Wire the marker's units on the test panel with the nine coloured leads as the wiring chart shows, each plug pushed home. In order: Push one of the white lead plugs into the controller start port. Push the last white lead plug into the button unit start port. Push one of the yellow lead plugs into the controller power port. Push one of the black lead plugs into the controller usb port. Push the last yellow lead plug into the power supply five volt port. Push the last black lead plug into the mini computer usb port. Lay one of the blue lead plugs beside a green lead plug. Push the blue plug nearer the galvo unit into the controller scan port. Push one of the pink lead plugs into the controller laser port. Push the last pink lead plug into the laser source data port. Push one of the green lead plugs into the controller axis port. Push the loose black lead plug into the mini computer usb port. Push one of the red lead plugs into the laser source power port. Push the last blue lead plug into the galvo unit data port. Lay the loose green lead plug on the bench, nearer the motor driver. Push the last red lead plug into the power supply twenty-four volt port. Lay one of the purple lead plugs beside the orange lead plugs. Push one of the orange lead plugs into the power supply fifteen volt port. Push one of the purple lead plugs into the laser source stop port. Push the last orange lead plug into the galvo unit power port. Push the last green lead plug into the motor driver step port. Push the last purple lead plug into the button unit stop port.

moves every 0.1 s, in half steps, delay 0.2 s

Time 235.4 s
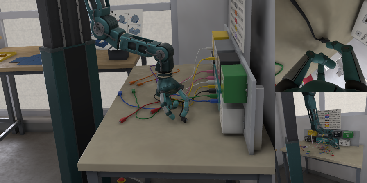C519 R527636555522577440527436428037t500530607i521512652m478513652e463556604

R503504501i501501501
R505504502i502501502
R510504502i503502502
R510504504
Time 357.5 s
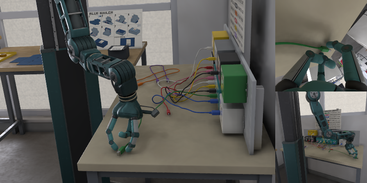C519 R479638506482589459464455418037t500529607i522513652m478513653e445569569

Ri482490492m518490491
Ri482490489m518490489
Ri482490488m518490488
Rm518490488
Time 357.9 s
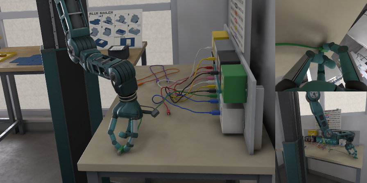C519 R479638506482589458464455418022t500529607i513507651m489507650e445569569

hold
Rt500500499
Rt500500498
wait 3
R499482503488500507500
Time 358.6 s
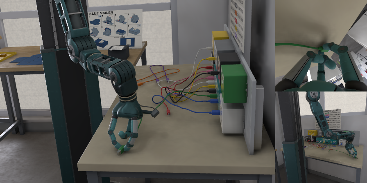C519 R479638506482589458464455418021t500529605i512507650m489506650e445569569

R501462506477496512500
R503450512470478511500
R503446518470458511500
R502448521473444507500
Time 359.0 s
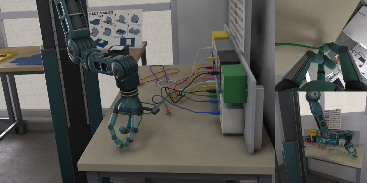C519 R479631507481582446472442423021t500529605i512507650m489506650e442571575

R503450518476440504500
R503454516477440501500
R504456516478440499500
R504456514480440498500
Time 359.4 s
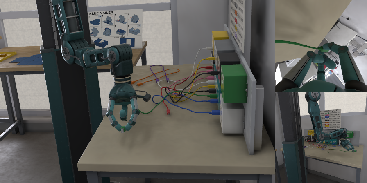C519 R480620510506569428505428431021t500529605i512507650m489506650e433574587

R502458510481440495500
R501466506485442495500
R501474502492444497500
R500480496498444501500
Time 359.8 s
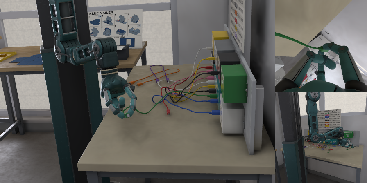C519 R482612513539559430529419448021t500529605i512507650m489506650e425574596

R498484490502444504500
R499488487504444505500
R499490487505440507500
R498488486506438508500
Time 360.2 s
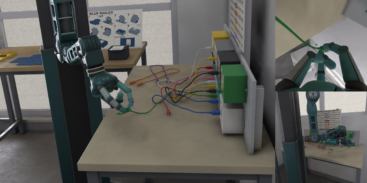C519 R482608512563560451548420464021t500529605i512507650m489506650e428575592

R500488485504436509500
R502488484502436510500
R502488484502436510500
R502488484500436511500
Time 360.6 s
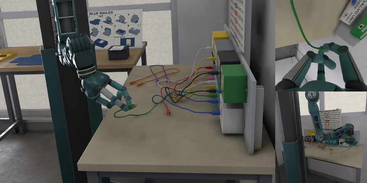C519 R483606510574565485564424488021t500529605i512507650m489506650e432573577

R504490483498436512500
R506490484498436512500
R508488483498436510500
R507492482496436510500
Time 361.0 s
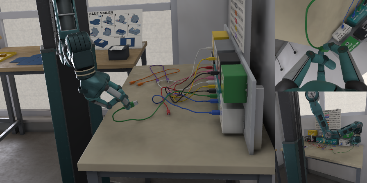C519 R483604507568571519568429520021t500529605i512507650m489506650e437568560

R506498478492436512500
R505506472490438513500
R503512466488438514500
R504516464486438513500
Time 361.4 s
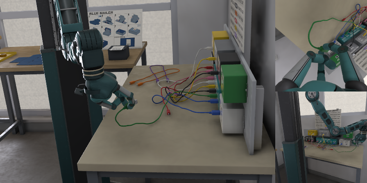C519 R484603503547577543556436552021t500529605i512507650m489506650e444560548

R503518462482438510500
R503520462482438508500
R501520462482440508500
R503520466481440506500
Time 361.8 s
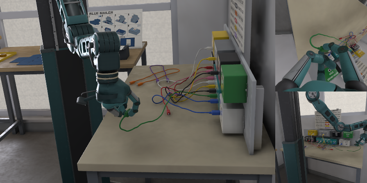C519 R484608495519584550530446579021t500529605i512507650m489506650e451553540

R503520466479440502500
R503516472483450501500
R502510480487464499500
R500506489493478499500
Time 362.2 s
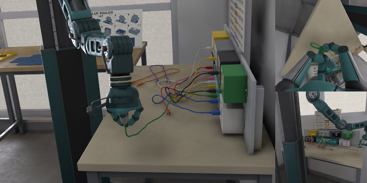C519 R484612488497591542495458590021t500529605i512507650m489506650e455550539

R499504494496488500500
R499502498497496499500
hold
R500500500
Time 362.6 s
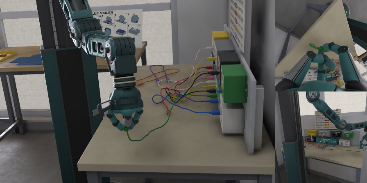C519 R484613486493592538485461591021t500529605i512507650m489506650e455550539

hold
hold
hold
hold
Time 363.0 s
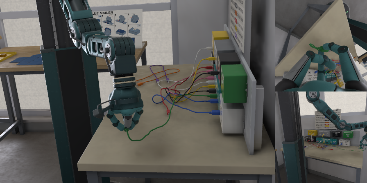C519 R484613486493592538485461591021t500529605i512507650m489506650e455550539

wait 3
R499516509502496499500
R498532520503492501500
R496552532505488502500
R497566538504486500500
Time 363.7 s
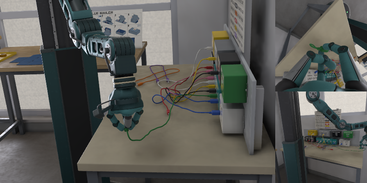C519 R484615488493592539483460590021t500529605i512507650m489506650e455551540

R498574540504486500500
R497574538504488500500
R498560527503492501500
R498546516
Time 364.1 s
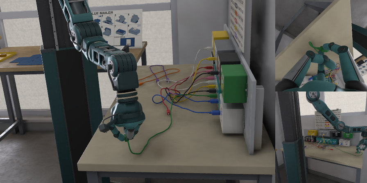C519 R483629496488590541475457587021t500529605i512507650m489506650e455554543

R501528506
R499516503
R500506500
hold
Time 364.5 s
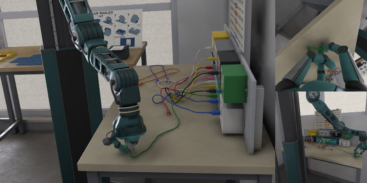C519 R483637499487590542473456586021t500529605i513507650m489506650e455553543

hold
hold
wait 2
Rt500500502i500500498m501500497
Rt500500499i509505499m491505499
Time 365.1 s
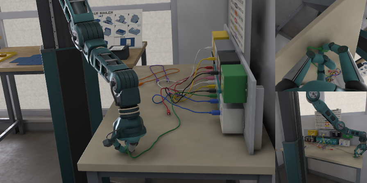C519 R482638499487590541473456586021t500529605i513507650m489506650e455553543

Rt500500499i509505498m491505498
Ri509505498m491505498
Ri507504500m490506500
Rt500500501i502501503m495503503
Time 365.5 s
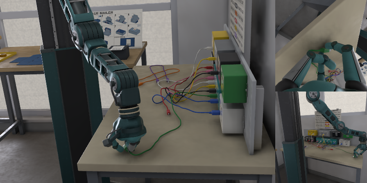C519 R482638499487590542473456586032t500529604i520511649m482510648e455553543

Rm499501504
Rt500500502i498499503m502499504
hold
hold
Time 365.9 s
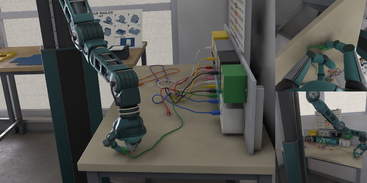C519 R482638499487590542473456586039t500529605i523514651m476514651e455553543

hold
hold
R500482500
R498464505502506499500
R493454518506524499500
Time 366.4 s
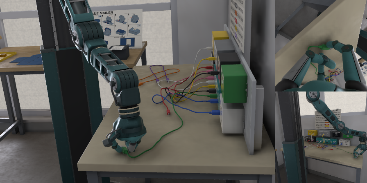C519 R482637499487590541473456586038t500529606i523513652m477513652e455554544

R484454535509546501500
R479462544512558502500
R479470548513564501500
R480476550514564498500
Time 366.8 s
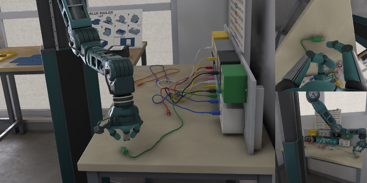C519 R480627505499588548497452588038t500529606i523513652m477513652e449560551

R481478552514564498500
R481478554512564497500
R486480554511564495500
R495484554509564496500
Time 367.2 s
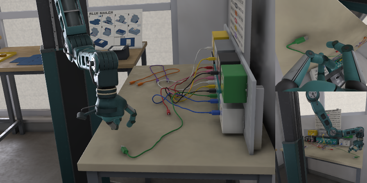C519 R477622515524584549536445575038t500529607i523513652m477513652e442567561

R504488555507564497500
R514492557505564496500
R522494558505564496500
R527496558503562497500
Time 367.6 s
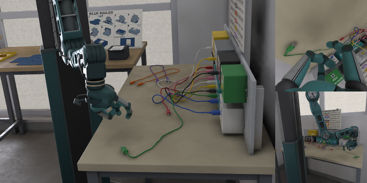C519 R478619527548581535564441549038t500529606i523513652m477513652e435572575

R526498556503562497500
R525498554503560497500
R526496550503556497500
R525496548501552497500
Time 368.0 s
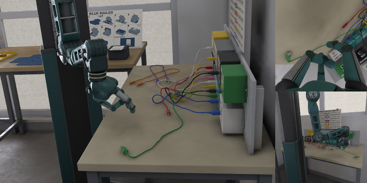C519 R483618538560579511578439515037t500529607i523513652m477513652e429575590

R523498544501550497500
R522498543501548497500
R522496541501546497500
R521496539501544497500
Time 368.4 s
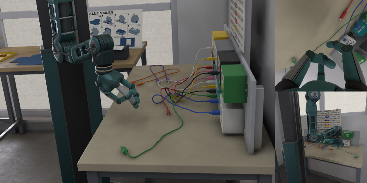C519 R488618548561578489577438486038t500529606i523513652m477513652e422574598

R523498538500542496500
R523500538501540497500
R524498536501540497500
R526498537499542498500
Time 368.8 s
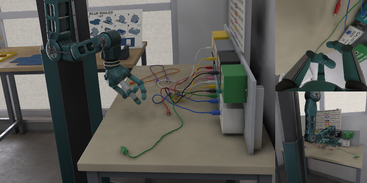C519 R493617555556577470568437464037t500529607i523513652m477513652e417574599

R531500537499542498500
R538502538502542499500
R544506538502542499500
R550508542502544499500
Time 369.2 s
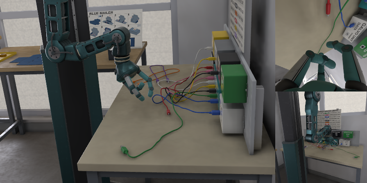C519 R499617563545577454553436445038t500529606i523513652m477513652e419574594

R558510545502548499500
R567510550502552499500
R567510550502552499500
R557508543502546499500
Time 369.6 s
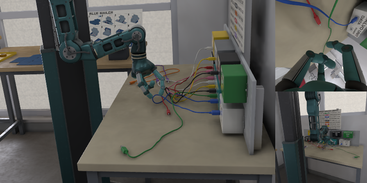C519 R510619572526576441531436430038t500529606i523513652m477513652e436574593

R545506533502536499500
R528504521502522499500
R515502511502512499500
hold
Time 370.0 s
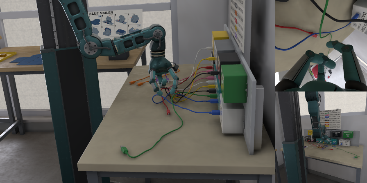C519 R520621580510577436511436424038t500529607i523513652m477513652e451571595

hold
hold
hold
hold
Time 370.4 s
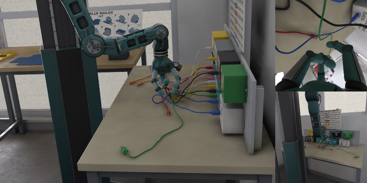C519 R520621580509577437510436424038t500529606i523513652m477513652e452571595

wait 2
R486500497500498500500
R469500494498496501500
R449502491498494501500
R436502488500492500500
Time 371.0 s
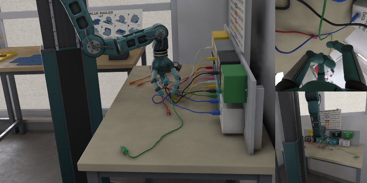C519 R519621580509577437510436424038t500529607i523513652m477513652e449572595

R429506487500490500500
R434512487498490501500
R450532491498492501500
R469550494
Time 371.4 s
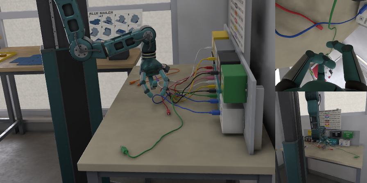C519 R506622577513577437515436425038t500529606i523513652m477513652e434574593

R495560498
R518558501
R545538505
R561516506
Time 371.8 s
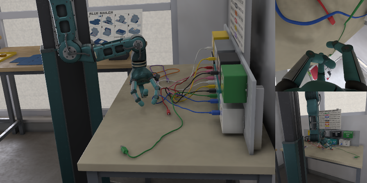C519 R500630576515576437517435426038t500529606i523513652m477513652e429575593

R571504509
R567504509
R551508507
R529514503
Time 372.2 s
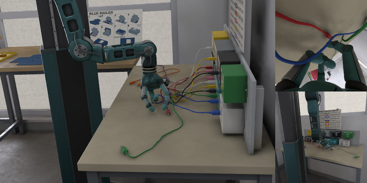C519 R512636577515576437517435426038t500529607i523513652m477513652e441573594

R513516501
R504510500
R502506499
R500502500
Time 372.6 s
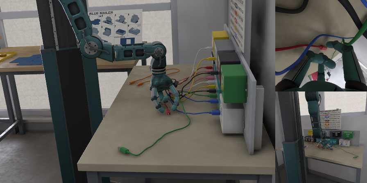C519 R520639578515576437517435426038t500529606i522513652m477513652e449572595

hold
hold
R500500500
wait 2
Ri490494501m510494501
Ri484491494m516491494
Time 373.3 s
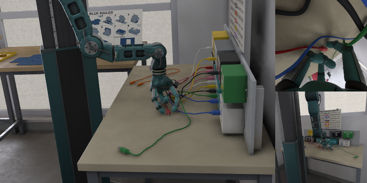C519 R520639578515576437517435426038t500529606i522513652m477513652e449572595

Ri483490492m517490492
Ri482489488m519489488
Ri482490488m518490488
Ri482490488
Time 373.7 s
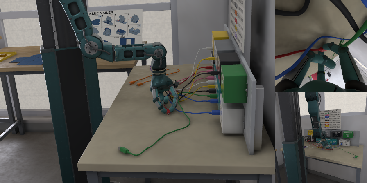C519 R520639578515576437517435426021t500529607i512507649m487507650e450572595

hold
Rt500500498
Rm518490488
hold
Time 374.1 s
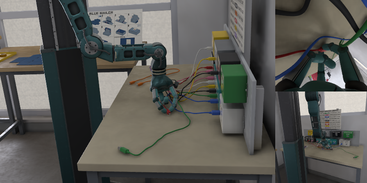C519 R520639578515576437517435426021t500529606i511506649m488507650e450572595

hold
hold
R485490500501498502500
R463480500
R435480501
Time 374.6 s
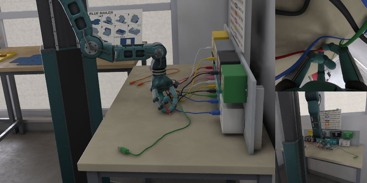C519 R519638578515577437518436426021t500529605i511506649m487507650e448572595

R418482502
R414472508496496500500
R425458517490492498500
R455440528485488495500
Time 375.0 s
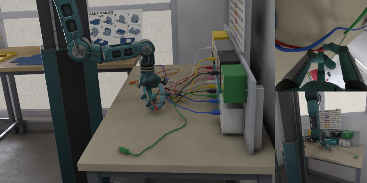C519 R503633579516576437519435426021t500529605i511506649m488507650e432574593

R485426537480484493500
R508424549478478494500
R516430558481472495500
R526444567485468495500
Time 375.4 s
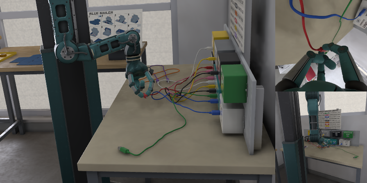C519 R498619586527567431524426438021t500529605i511506649m488507650e425575592

R532456571490466496500
R538468575494464496500
R544474579497460497500
R546478578497460497500
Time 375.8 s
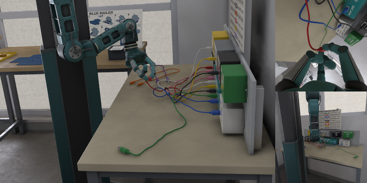C519 R505609601546560435535420451021t500529605i511506649m487507650e431574595

R548480577499460498500
R551482574500460500500
R556482570502458499500
R563486562503458503500
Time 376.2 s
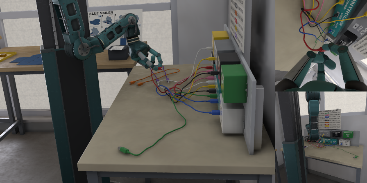C519 R515604618564559450547419465021t500529605i511506649m487507650e437574601

R570488557504460505500
R575490553502460506500
R573492549503460507500
R561494541503466507500
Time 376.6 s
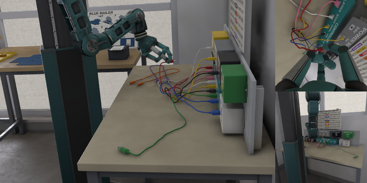C519 R530602632574561472557421479021t500529605i511506649m487507650e446571606

R545494529502476504500
R527496517501484502500
R515498509
R506498504501496502500
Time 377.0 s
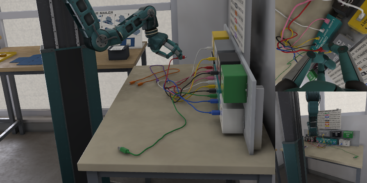C519 R540601639576564488563423490021t500529605i511506649m487507650e454568610

hold
R500500500
hold
hold
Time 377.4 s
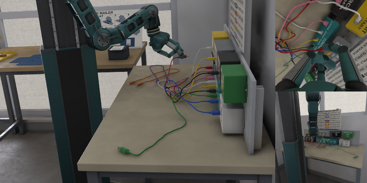C519 R541601640575565489564424491021t500529605i511506649m487507650e455568610

hold
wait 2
R515500500
R533500501501498502500
R557500502502496504500
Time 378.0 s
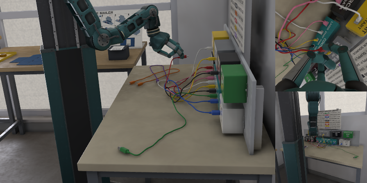C519 R541601640575565489564424491021t500529605i511506649m487507650e455568610

R571502503501494506500
R578502504501494506500
R575500503501494506500
R562498502502496506500
